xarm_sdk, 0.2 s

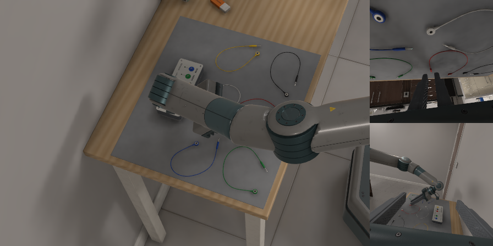R 700 -151 335, 4 97 -23, 100 -4 0, 128. L 587 232 32, -76 -11 -64, 14 -99 0, 17. Camera 459 905 1409, 19 -42 -89, -97 -23 -10
right.set_servo_cartesian([700.3, -150.7, 334.8, 179.8, -76.5, 88.1])
right.set_gripper_position(850)
left.set_servo_cartesian([586.6, 232.5, 32.3, -179.9, 50.2, 8.3])
left.set_gripper_position(112)

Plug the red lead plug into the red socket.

right.set_servo_cartesian([700.4, -150.9, 334.7, 179.5, -76.5, 88.3])
left.set_servo_cartesian([584.2, 232.3, 26.3, -179.9, 50.2, 8.5])
left.set_gripper_position(102)
